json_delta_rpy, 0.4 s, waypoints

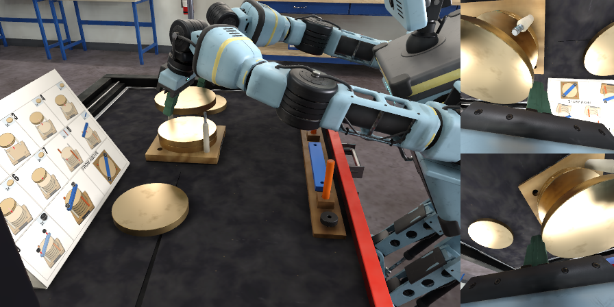R 698 -19 158, 35 -7 -93, 14 99 -2, 0. L 732 166 155, 36 -6 -93, 16 99 -1, 0. Base. Camera 393 983 528, 18 -85 -50, -98 -21 -1

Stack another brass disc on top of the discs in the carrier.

{"right": {"position": {"x": -4.8, "y": 19.4, "z": -40.0}, "rotation": {"roll": 2.7, "pitch": -1.1, "yaw": 1.9}}, "left": {"position": {"x": -6.1, "y": -23.3, "z": -36.4}, "rotation": {"roll": -3.5, "pitch": -0.9, "yaw": -2.0}}, "base": {"forward": 0.1, "left": -0.1, "turn_left": 0.0}}
